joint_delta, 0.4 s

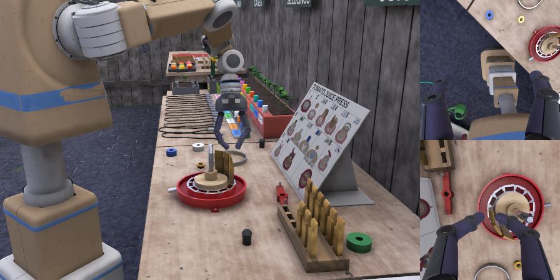R joints 103 12 -134 69 -71 30 17, 423 -292 159, -21 -18 -96, -60 80 -2, 17, tips 0 -17 146, 0 16 146. L joints 143 -1 -125 81 -64 57 -102, 396 105 421, 0 0 -100, 0 -100 0, 126, tips 0 75 146, 0 -74 147. Torso joints 584. Base. Camera -452 -960 533, 72 62 -31, 65 -76 -2

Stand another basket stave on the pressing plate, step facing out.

R529688589662471382785501t500500500i500500500 L500500500499500500500500 B500500500
